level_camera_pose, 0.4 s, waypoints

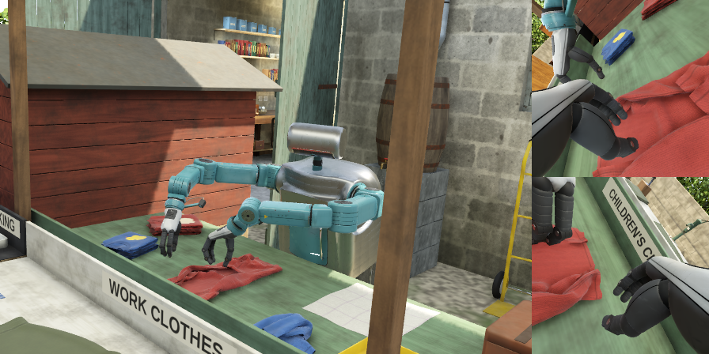R -277 627 1708, 0 100 0, -20 0 -98, 35, tips 15 22 124, 22 72 125, 4 72 125. L -113 636 1659, -3 100 1, 90 3 -43, 32, tips 15 -23 124, 21 -70 125, 4 -71 125. Base. Camera 718, 1 20 98, 100 -6 0
R431657677500600500480500402035t500500500i500500500m500500500 L472659665497600501590503457032t500500500i500500500m500500500 B500500500

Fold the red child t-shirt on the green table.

L463662640495600501597506475032t499499500
